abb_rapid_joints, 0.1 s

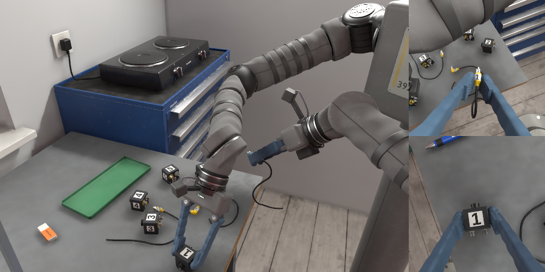R joints 63 28 -74 85 -152 76 14, 680 -88 39, 46 19 -87, 37 -93 0, 38. L joints 66 19 -79 118 -153 74 -7, 450 -158 174, 31 -66 -68, -95 -19 -26, 9. Camera 885 348 628, -43 -75 -51, -87 50 -1
T_ROB_R: MoveAbsJ [62.8,27.7,-74.4,84.7,-152.3,76.5,14.2], vmax, fine, tool0;
T_ROB_R: g_MoveTo 38.5;
T_ROB_L: MoveAbsJ [66.5,19.4,-78.6,118.4,-153.3,73.6,-7.4], vmax, fine, tool0;
T_ROB_L: g_MoveTo 9.1;

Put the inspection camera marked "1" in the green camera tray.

T_ROB_R: MoveAbsJ [65.7,29.2,-73.7,87.8,-151.2,80.0,14.5], vmax, fine, tool0;
T_ROB_R: g_MoveTo 28.6;
T_ROB_L: g_MoveTo 0.4;
